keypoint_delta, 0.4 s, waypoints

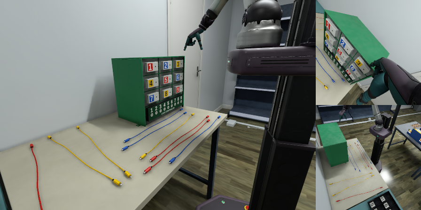R 248 -48 1133, 0 100 0, -94 0 35, 72, tips 15 -12 123, 16 105 124, 6 44 79, -10 40 68, -22 39 66. Base. Camera 418, -1 31 95, 100 3 0

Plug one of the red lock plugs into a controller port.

R501501503503500497495500501t500500500i500501500m500499496r500500498l501500496 B500509489
